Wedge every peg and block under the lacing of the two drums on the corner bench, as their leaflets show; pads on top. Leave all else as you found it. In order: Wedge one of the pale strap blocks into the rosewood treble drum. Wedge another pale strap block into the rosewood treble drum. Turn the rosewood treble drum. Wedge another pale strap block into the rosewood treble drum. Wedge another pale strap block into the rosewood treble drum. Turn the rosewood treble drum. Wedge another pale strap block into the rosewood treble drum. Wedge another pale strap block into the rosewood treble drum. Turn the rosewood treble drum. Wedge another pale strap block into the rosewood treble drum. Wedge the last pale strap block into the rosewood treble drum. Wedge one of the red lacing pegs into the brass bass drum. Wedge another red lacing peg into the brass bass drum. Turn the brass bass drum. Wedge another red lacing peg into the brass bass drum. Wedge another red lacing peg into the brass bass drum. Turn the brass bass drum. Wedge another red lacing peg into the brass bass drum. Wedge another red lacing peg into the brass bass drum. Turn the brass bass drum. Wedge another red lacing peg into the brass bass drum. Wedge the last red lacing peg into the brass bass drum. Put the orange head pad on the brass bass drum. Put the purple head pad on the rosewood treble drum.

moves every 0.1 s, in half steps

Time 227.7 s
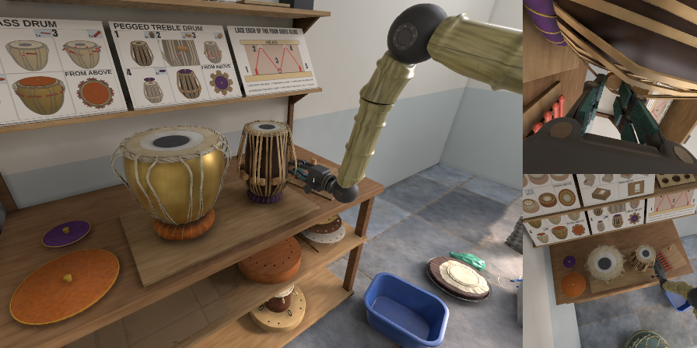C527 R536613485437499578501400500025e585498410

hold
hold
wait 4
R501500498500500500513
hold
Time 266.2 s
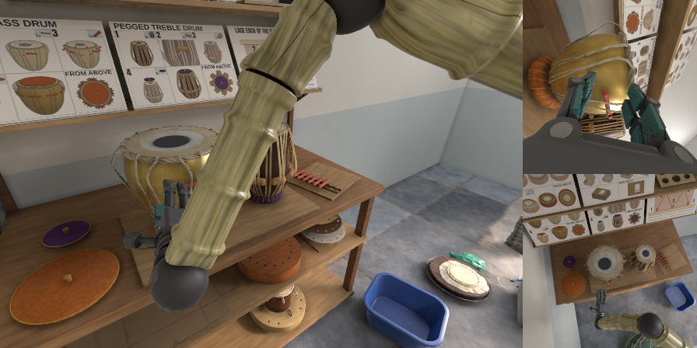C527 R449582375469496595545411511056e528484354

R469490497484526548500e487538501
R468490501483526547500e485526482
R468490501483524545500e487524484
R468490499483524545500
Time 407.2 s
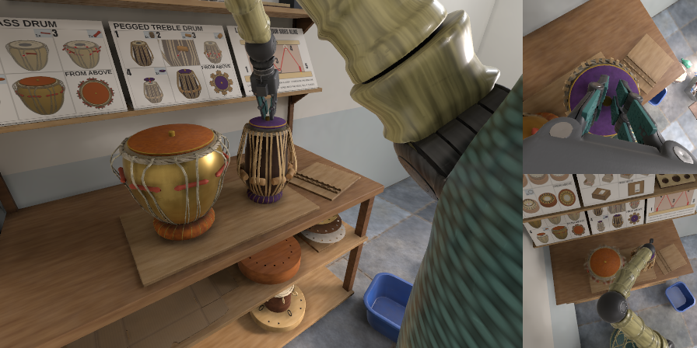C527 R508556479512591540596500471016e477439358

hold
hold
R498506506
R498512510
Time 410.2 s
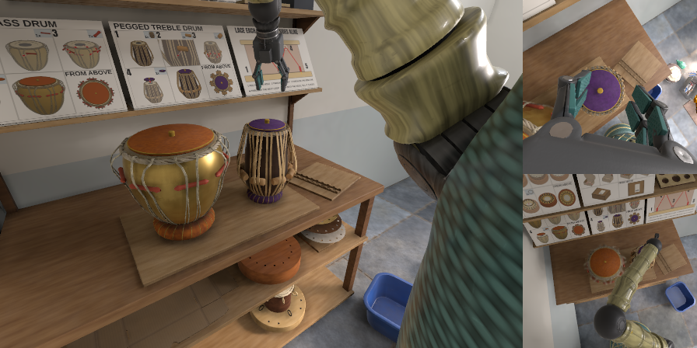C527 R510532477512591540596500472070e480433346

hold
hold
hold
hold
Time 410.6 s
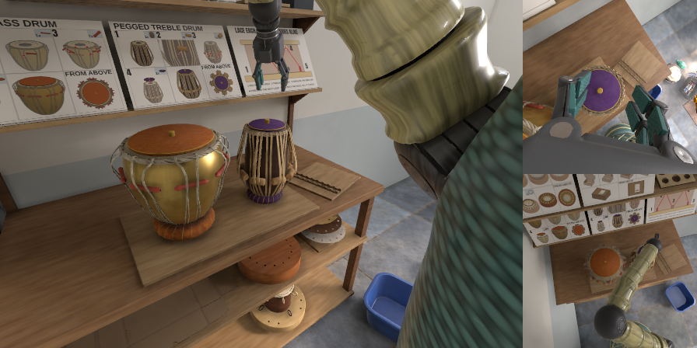C527 R510532477512591540596500472070e480433346

hold
hold
hold
hold
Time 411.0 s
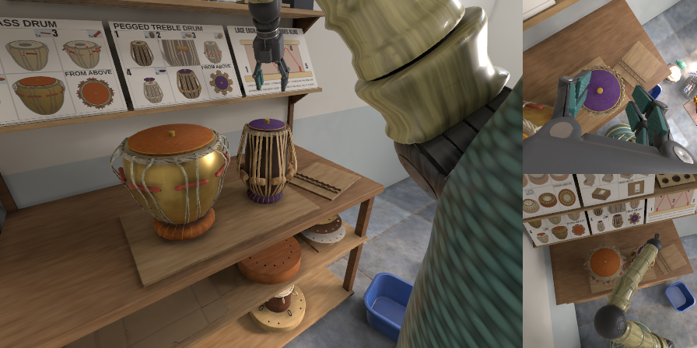C527 R510532477512591540596500472070e480433346

done
